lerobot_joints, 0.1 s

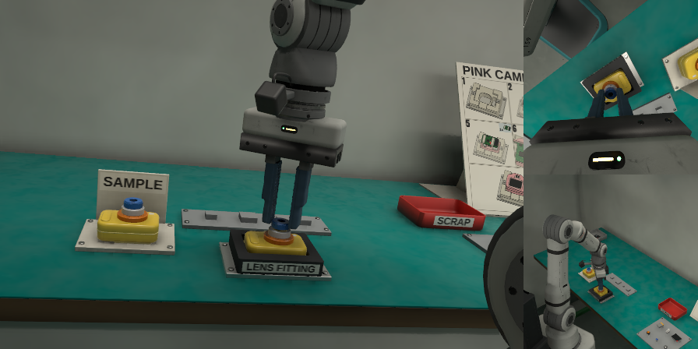R joints -5 4 134 0 42 -130, 400 28 64, 0 0 -100, 71 70 0, 21. Torso joints 373. Camera -88 339 262, 84 -48 -25, -46 -88 12
{"j1.pos": -4.6, "j2.pos": 4.4, "j3.pos": 134.1, "j4.pos": 0.1, "j5.pos": 41.7, "j6.pos": -130.1, "grip.pos": 19, "t1.pos": 373.2}

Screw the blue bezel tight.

{"j1.pos": -4.7, "j2.pos": 4.5, "j3.pos": 134.1, "j4.pos": -0.1, "j5.pos": 41.8, "j6.pos": -101.8, "grip.pos": 12, "t1.pos": 373.2}
